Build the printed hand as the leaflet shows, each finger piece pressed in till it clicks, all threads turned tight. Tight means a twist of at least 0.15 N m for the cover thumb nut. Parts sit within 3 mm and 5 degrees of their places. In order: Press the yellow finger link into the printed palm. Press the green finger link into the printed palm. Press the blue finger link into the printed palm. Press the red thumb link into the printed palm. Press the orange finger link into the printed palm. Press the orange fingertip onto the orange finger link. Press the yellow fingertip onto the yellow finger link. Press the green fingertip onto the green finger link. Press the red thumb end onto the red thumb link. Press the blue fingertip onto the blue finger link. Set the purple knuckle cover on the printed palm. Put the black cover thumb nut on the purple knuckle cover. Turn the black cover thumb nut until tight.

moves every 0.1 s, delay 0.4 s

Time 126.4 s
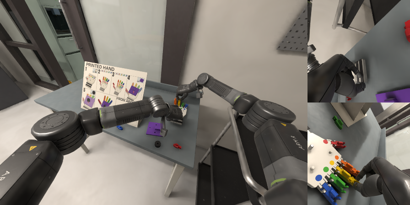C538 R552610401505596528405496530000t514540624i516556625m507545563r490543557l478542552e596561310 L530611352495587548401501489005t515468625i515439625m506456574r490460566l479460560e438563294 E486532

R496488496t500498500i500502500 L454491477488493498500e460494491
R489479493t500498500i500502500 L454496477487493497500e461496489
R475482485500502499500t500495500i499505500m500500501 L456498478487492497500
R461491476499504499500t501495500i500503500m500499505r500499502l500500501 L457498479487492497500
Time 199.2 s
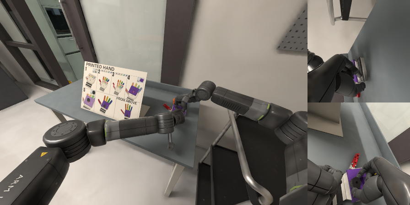C538 R543608370500600500453500588013t513526624i516564625m507543565r490541558l478541552e613560296 L531611353484569570403501477005t515468625i515438625m506456574r490460566l479460560e439571293 E486532

Rt504512497i501489497
Rt501505499i500496499
R499499499500498499500t499500500i501500500m500500501r500499500
R499499499500484499500t499499500i500501500
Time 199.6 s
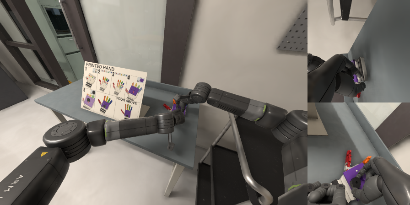C538 R543608370499600500476500597014t513526624i516564625m507544563r490541557l478541551e612560297 L531611353484569570403501477005t515468625i515439625m506456574r490460566l479460560e439571293 E486532

R498499498500468500500t500499500i501501500
R499499498500459500500t500498500i500502500
R500498498500458500500t500496500i500505500m500499501r500500501l500500501
R499498499500458500500i499505500m500499505r500499504l500500503
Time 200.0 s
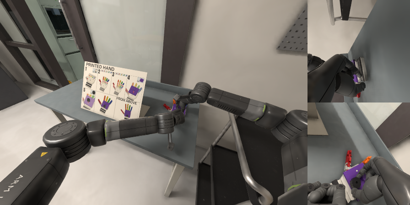C538 R543608370500600500475500597016t514525624i516566625m507545563r490542556l478541551e612560297 L531611353484569570403501477005t515468625i515438625m506456574r490460566l479460560e439571293 E486532

R499499499500457500500t501498500m500499507l500499503
R499499499500454501500m500500506r500500506l501498505 Li500499501
R499498499500451501500t501500500m500500505r500500505l500499503
R498499498501448500500l500500503
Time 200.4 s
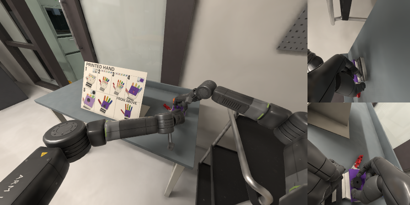C538 R543608369501600499430501571020t513522624i516569625m507544564r490541557l478541551e613561296 L531611353484569570403501477005t515468625i515438625m506456574r490460566l479460560e439571293 E486532

R498499498501458500500m500500502r500500502l500500502
R499498499500479500500r500500502l501499503
Rm500500501
hold
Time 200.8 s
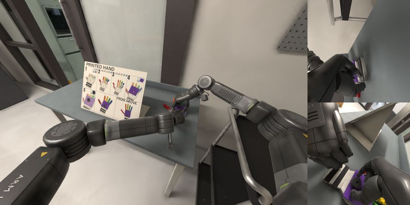C538 R543608369500600499401500513023t514520624i515573626m507543572r490540563l478540556e605564303 L531611353484569570403501477005t515468625i515439626m506456574r490460566l479460560e439571293 E486532

hold
Rt501505500i500495500
hold
Ri499495500
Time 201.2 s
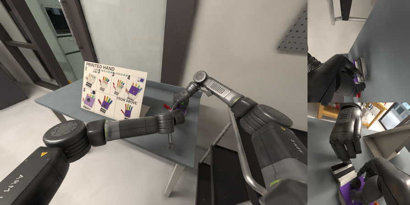C538 R543608369500600500403500475023t514520624i515573626m507543574r490540566l479539559e596565309 L531611353484569570403501477005t515468625i515439626m506456574r490460566l479460560e440571293 E486532

Rt500501500i500495500
Rt500499500i500494500
R499499499500502500500i500498500 Li500498500
R499500499500517500500t501509498i501491497m500500499r500500499l500500499
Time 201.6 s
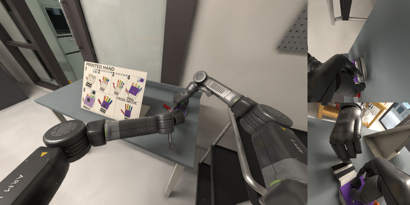C538 R543608369500600500403500475018t515523624i515569626m507543574r490540566l479539560e596565309 L531611353484569570403501477005t515468625i515439626m506456574r490460566l479460560e440571293 E486532

R500500500500534500500t501519496i502484495m500500497r500500497l500500497
R501500499501542500500t502525493i503479492l501500497
R501499499501543500500t503523493m500500497r500500497
R500499500500543500500t504523493i504478492m500500497r500500497l501501497e523490481
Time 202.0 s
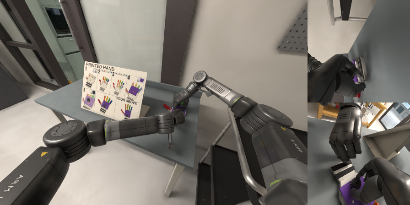C538 R543608369500600500403500476017t515523624i515566626m507543574r490540566l479539560e596565309 L531611353484569570403501477005t515468625i515438626m506456574r490460566l479460560e440571293 E486532

R500499500500543500500m500500497
R500499499500544500500m500500497r500500497l500500498
R499500499500543500500m500500497r500500497l500500498
R500500499500543500500 Li501499500
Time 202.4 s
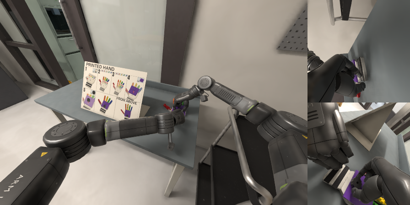C538 R543608369500600500405500530013t514526624i515565625m507543571r490540563l479539557e608565300 L531611353484569570403501477005t515468625i515438625m506456574r490460566l479460560e439571293 E486532

R500499499500541500500m500500497r499501498l500501498
R499499499501527500500
hold
R499499499500502500500t505522493m500501498r500501499l500501499
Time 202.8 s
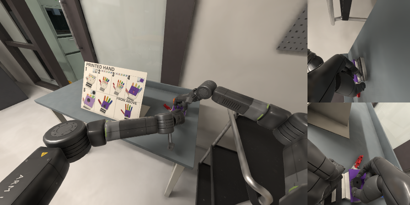C538 R543608369500600500441501581013t514526624i516565625m507544567r491540560l479540554e613561296 L531611353484569570403501477005t515468625i515438625m506456574r490460566l479460560e439571293 E486532

hold
hold
Rr500501499
hold
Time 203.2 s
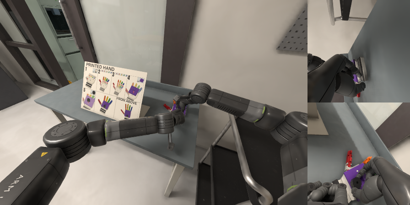C538 R543608369500600501476499597013t514526624i516565625m507544564r490541558l479541552e612561297 L531611353484569570403501477006t515468625i516438625m506456574r490460566l479460560e440571293 E486532

Rt502511498i501489497 Li500500501
Rt501500500i500499500r500499500
R499499499499490500500t500499500i500501500
R500499499499473500500t500499500i500501500e506495494
R500499498500462500500t500498500i500501500
R500498499501459500500t500498500i501502500 Li500499500
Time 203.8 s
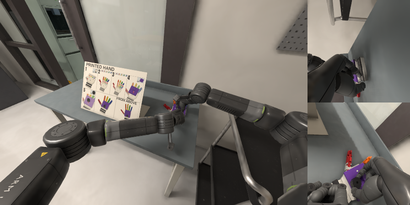C538 R543608369500600500476500597014t514526624i516565625m507545563r490542556l478541551e612561297 L531611353484569570403501477005t515468625i516438625m506456574r490460566l479460560e439571293 E486532

R499498499501458500500t500496500i500506500m500499504r500499502l500500502
R499499499500457500500t500498500i500506499m500498507r500499506l500499503
R499499499500455500500i499504499m500498507r500500505l501498506 Li500499500
R499499499500452500500m499500506r500500503
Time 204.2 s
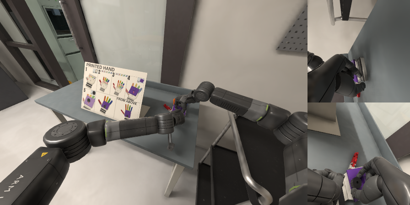C538 R543609369500600499446501584018t515524624i515568626m507545563r490541557l478541551e613561296 L531611353484569570403501477005t515468625i515439626m506456574r490460566l479460560e440571293 E486532

R499499498500449500500m499501505r500500502l500500503e467503526
R498498498500452501500t501500500r500500502l500500502
R498497499501470501500r500500502l500500502
Rr500500502
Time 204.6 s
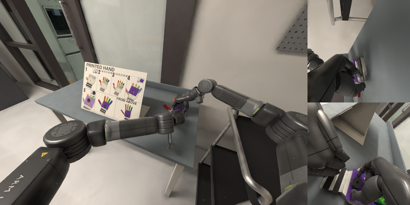C538 R543609369501600499407501537022t514521624i515573625m507542569r490540561l479540555e609563300 L531611353484569570403501477005t515468625i515439626m506456574r490460566l479460560e439571293 E486532

Rr500500502
R501499499500500499500
hold
hold
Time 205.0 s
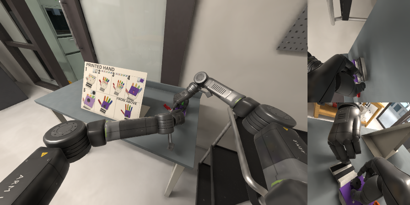C538 R543608369499600500403499476023t515521624i515574625m506543574r490540564l479540559e597564309 L531611353484569570403501477005t515468625i515438625m506456574r490460566l479460560e440571293 E486532

Rt500503500i500498500
Rt500504500i500497500
Rt500504500
Rt500504500i500497500
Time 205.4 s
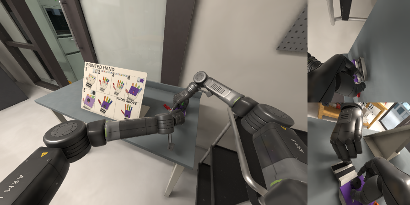C538 R543608369500600500403500474023t515521624i515574625m506543574r490540566l479540559e596564309 L531611353484569570403501477005t515468625i515438625m506456574r490460566l479460560e439571293 E486532

Rt500499500i500497500
hold
Ri500497500
R499499499500503500500i500497500
R499500499500518500500i500497500
R500500499500534500500i500497500
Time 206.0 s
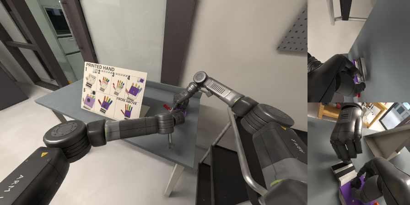C538 R543608369500600500403500475018t515524624i515570625m506543574r490540566l479540559e596564309 L531611353484569570403501477005t515468625i515439625m506456574r490460566l479460560e440571293 E486532

R500500499500541500500i500497500e532496477
R500499499500542500500i500497500
R499499500500543500500t500508499i500494499m500500499r500500499 Li500499500
R499499500500544500500t501516496i502486496m500500497r500500497l500500498
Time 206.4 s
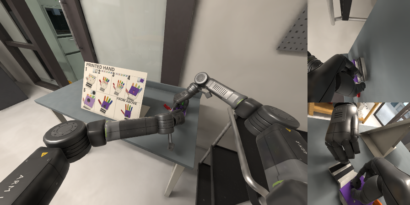C538 R543609369500600500400500492018t515523624i516568625m506543574r490540566l479540559e599564307 L531611353484569570403501477005t515468625i515438625m506456574r490460566l479460560e440571293 E486532

R500499500501543500500t502523494i503480493
R500499499501542500500t502521494m500500497r500500497l501500497
R500499499500542500500t502522494i502479493m500500497r500500497
R500499500500541501500m500500497r500500497l501501498e495496505
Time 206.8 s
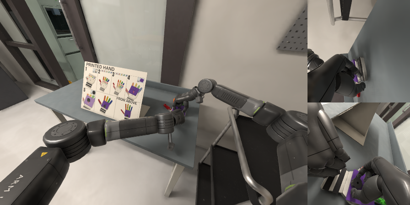C538 R543608369501600499414501551015t515524624i516565625m506543573r490540565l479540559e611562299 L531611353484569570403501477006t515468625i515438625m506456574r490460566l479460560e440571293 E486532

R500498500500528501500t503521494m500500497r500500497l500500498
R500498500500512500500m500500497r500500497l500500498
hold
Rm500500497r500501498l500501498
